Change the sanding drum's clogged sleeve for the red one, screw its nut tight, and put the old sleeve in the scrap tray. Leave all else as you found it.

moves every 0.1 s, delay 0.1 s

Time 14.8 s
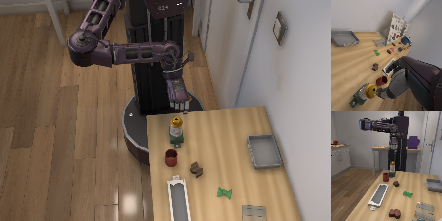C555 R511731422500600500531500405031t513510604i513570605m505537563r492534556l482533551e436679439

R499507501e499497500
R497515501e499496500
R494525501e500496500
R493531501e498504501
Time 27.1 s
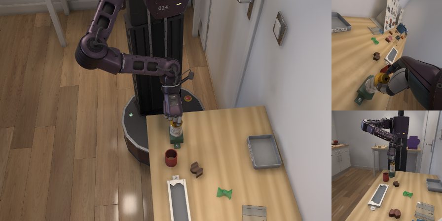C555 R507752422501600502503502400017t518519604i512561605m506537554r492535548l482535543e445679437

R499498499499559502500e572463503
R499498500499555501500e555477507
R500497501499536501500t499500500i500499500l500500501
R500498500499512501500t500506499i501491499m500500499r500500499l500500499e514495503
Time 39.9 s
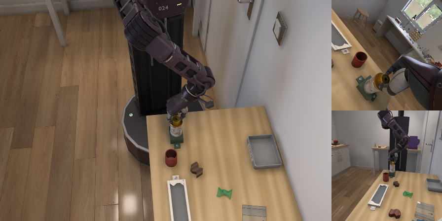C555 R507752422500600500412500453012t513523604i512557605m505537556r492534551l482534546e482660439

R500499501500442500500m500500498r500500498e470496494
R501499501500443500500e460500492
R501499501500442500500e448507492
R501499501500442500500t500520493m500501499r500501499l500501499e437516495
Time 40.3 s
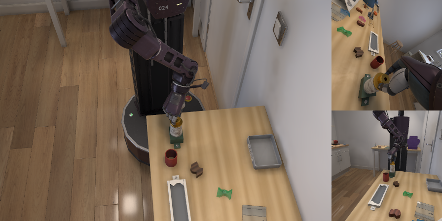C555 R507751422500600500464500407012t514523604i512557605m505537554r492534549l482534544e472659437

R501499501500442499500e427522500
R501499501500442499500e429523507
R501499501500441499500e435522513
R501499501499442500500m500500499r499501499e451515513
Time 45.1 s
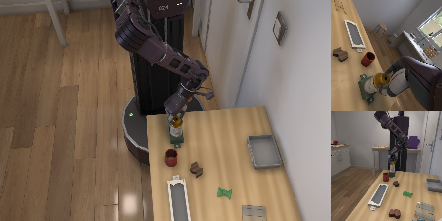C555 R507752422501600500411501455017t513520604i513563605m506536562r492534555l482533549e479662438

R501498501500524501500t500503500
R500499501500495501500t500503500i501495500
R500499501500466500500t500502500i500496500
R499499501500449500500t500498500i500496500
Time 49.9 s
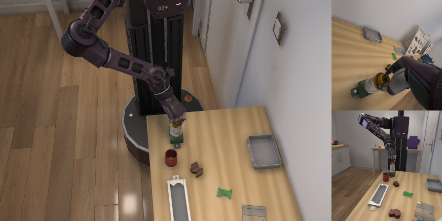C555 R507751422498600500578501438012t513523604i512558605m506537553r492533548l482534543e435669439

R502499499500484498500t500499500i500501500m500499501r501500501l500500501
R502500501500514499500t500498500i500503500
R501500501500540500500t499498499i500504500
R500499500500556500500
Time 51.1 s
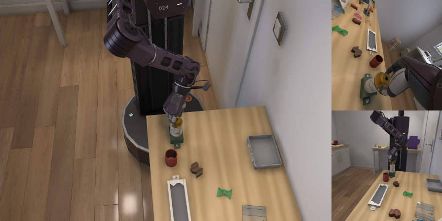C555 R507751422501600501440501420019t513517604i512561605m506536560r492533552l482532548e467666435

R500498500499557501500e537493509
R501499501499540501500t500503500
Rt500499500i500499500e511500503
R500500501500485500500t500505499i501492499m500500499r500501499l500500499
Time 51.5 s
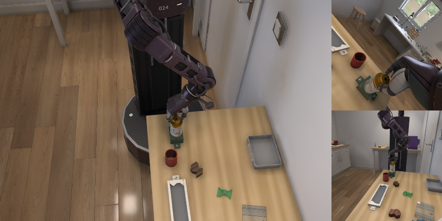C555 R507751422500600500403500474016t513521604i512563605m506537563r492533556l482533550e482662438

R500499500500459500500t500500501i501498500m499500500r500501500l500500499
R500499502500445500500t500502500i500496500l501500500e483486498
R500499502500442500500t500505499i501495499e469494494
R500499501500443500500t500514496i501486497m500500497r500500498l500501498e462498493
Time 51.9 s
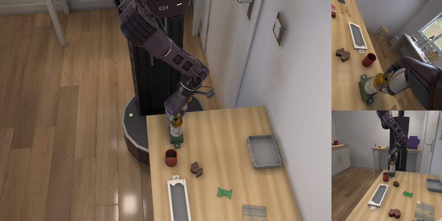C555 R507751422500600500432500427015t513521605i513560605m505537562r492534555l482533550e480658438

R500499501500442500500t502521493i503480493l500500498e451504493
R500500502500442500500t501520493i503481494l500500498e438513495
R500500502500442499500t500521493i503480494m500500497r500500498l500500498e429523500
R500499501500443499500r500500498e428523506
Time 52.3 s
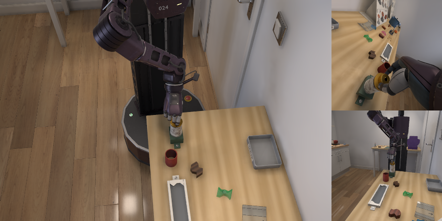C555 R507751422500600500517501401012t514523604i514558605m505537559r492534553l482533548e454662436

R500498500500443500500m500500497r500500498l501500498e437520511
R500497500499460500500m500500497r500500498l501501498e459513510
R501496500499482499500e477510507
R501496499500496499500i503480493m500500498r500500498l500500498e491505503
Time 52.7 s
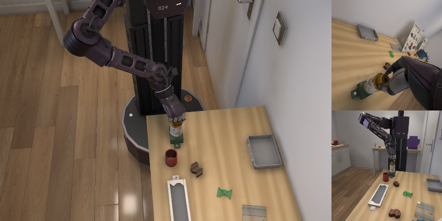C555 R507751422499600500566500425012t514523604i513558605m505537556r492534551l483534545e437667438

Rm500500498r500500498l500500498e494503502
hold
hold
R501497500m500501499r500501498l500501499
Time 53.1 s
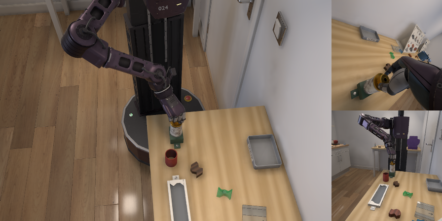C555 R507751422500600500567500426012t514522604i513557605m505537553r492534548l482534543e435670439

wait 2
R501499500e497504501
R501501500500497500500r499501499e494507501
R500502501500477501500
R501501501501460501500t500516496i502486496e499483501
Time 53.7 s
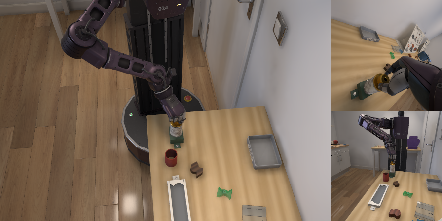C555 R507751422500600500568500427012t514522604i513557605m505538553r492535547l482535543e434671440

R501500500500467500500t500505499i501495499r501500500
R501500500500489499500t500499500i500501500
R501501502500519500500t500497500i500503500r501499500
R501501501500544500500t499497500i500504500
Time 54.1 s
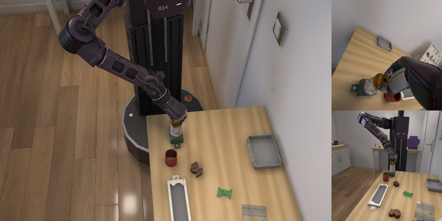C555 R507751422500600500589500455015t515520605i513558605m505538553r492536547l482535543e432670440

R499500500500557500500
R500499500499559500500i500501500e523524493
R502500501499559500500t500498500m500499502r499499501l500499501e543504486
R504500502500558500500t499499500i499500500m500499506r499499505l500499503e562480483
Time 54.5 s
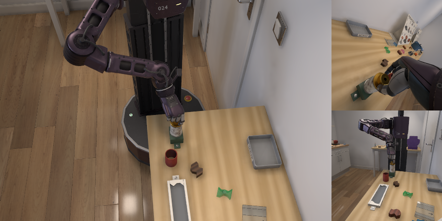C555 R507751422500600501533501406019t514518605i514561605m505538553r493535547l482535543e439680438

R502500502500559501500m500498506r499499504l501498504
R499499500499559502500m500499506l500499505e582452495
R498498500499559502500t499500500i500501500m500500504r500500502e570464503
R499497500499559501500t499506500m500501504r500500504l500500504e557477508
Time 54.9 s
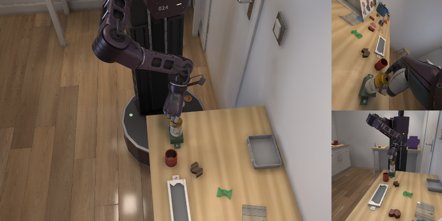C555 R508752422501600501463501407019t513517605i513561605m505536559r492534551l482533546e462668435

R499498501500559501500m500501502r500500504e546489509
R500499501500555501500e535497508
R501499501500536501500t500504499i500495500l501500500
R501499501500511500500t501511497i501487498m500500498r500501498l500500498e509497503
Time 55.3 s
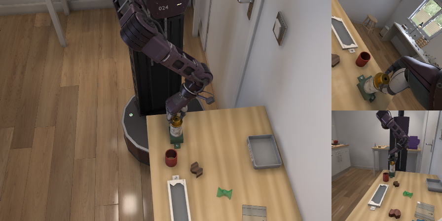C555 R507751422500600500407500463016t512521605i513562605m505537562r492533555l482533550e481662438

R499500501500480500500t502519493i502479494m500500497r500500497
R499499501499456500500t503520493i503479493l500500498
R500499501500444500500t502521493i503479493m500500497r500500498l501500498e478490496
R500499501500442500500r500500498e466498493
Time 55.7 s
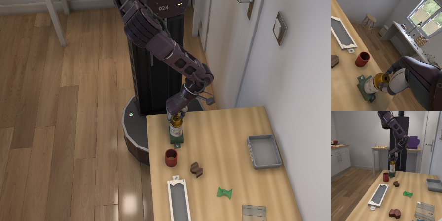C555 R507751422500600500421500439011t514523604i513558605m505537559r492534553l482533548e479658438

R500499500500442500500m500500497r500500498l501500498
R501499501500442500500r500500498l500500498e451504494
R501499501500442500500e435516495
R501499501500442499500t500522492m500500498r500500498l500500498e424523500
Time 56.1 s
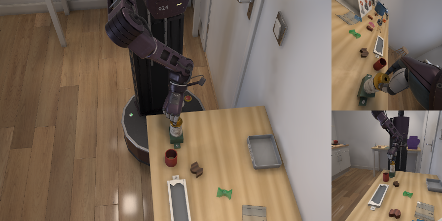C555 R507751422499600501480500402011t514523604i512557605m505537556r492534551l483533546e467658436

R500498501500442499500e427525508
R500498500499446499500e440520512
R501496500499465499500m500501498r500501499l500501499e465510509
R501496500e484506505
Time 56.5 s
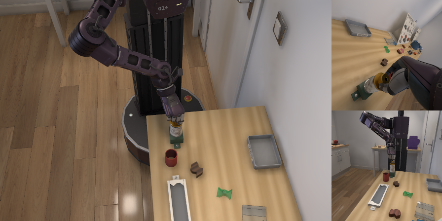C555 R507751422499600500557501418011t512523604i512558605m505537555r492533549l482533544e439667438

R502497500e494504502
Re493506502
R501499500500500500500r500501499l500501499
hold
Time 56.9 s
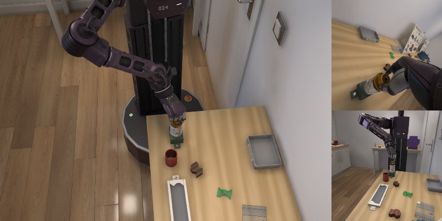C555 R507750422500600500567500425012t512523604i512558605m505538553r492534548l482534544e435669439

hold
R501494501
R503488501e495497502
R511479499500503500500e502495499
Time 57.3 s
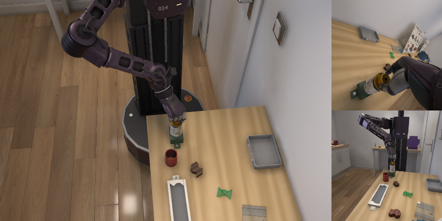C555 R507749422500600500567500426012t512523604i512558605m505538553r492535547l482535543e435669439

R522475497500506500500
R534484495500510500500
R541502494500512501500
R539520494500512500500
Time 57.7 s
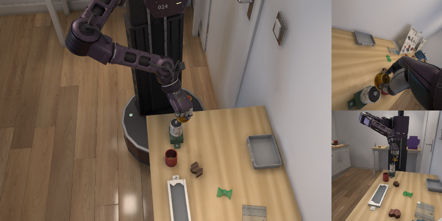C555 R515742420500600500561500420012t512523604i512558605m505538553r492535547l482535543e441667437

R534534494499511500500e544527494
R530542495499511500500e542533498
R528543496499510500500e539535502
R528542497499510499500e538536506
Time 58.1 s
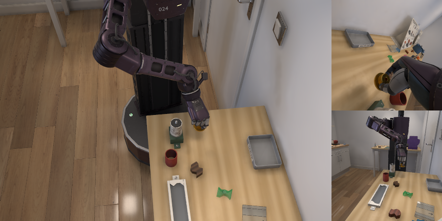C555 R531756417499600501545501411012t512523604i512558605m505538553r492535547l482535543e463681435

R527543497499509499500e537536509
R522535497499507499500
R515529498500505500500
R508521499
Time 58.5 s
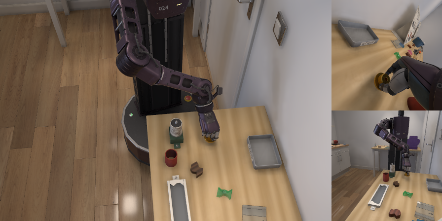C555 R541772416500600500535500406012t512523604i512558605m505538553r492535547l482535543e476693439

R503516500499501500500
R501509501
hold
hold
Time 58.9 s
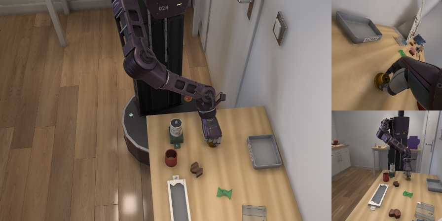C555 R543778415500600500533500406012t511523604i512558605m505538553r492535547l482535543e478697441

Rt502516495i503484496r500501500
Rt501506499i501495499
Rt500499500i500501500r500499500
R500499501500501500500t500497500i499503500r500499500
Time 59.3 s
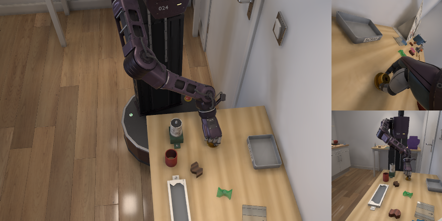C555 R543778415500600500533500406013t511523604i513559605m505538553r492536547l482535543e478697441

R500490501t500495500i500504500
R500478501500500499500t501481500i500517500m500499504r500500503l500500502
R497463501501501494500m500499506r500499503l500499503
R494452501502503489500t501487500i500510500m500499506r500499506l500498505
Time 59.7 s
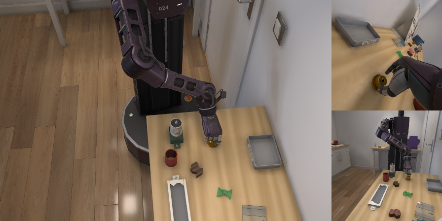C555 R542770416503600500532499405034t512508605i512573606m505537556r492535549l482534544e474693439

R492445501503505486500m500500505l500499503
R489445502503506484500m500500504l500500503e462475493
R482451503503507483500r499500503l501500503
R473459505503507482500
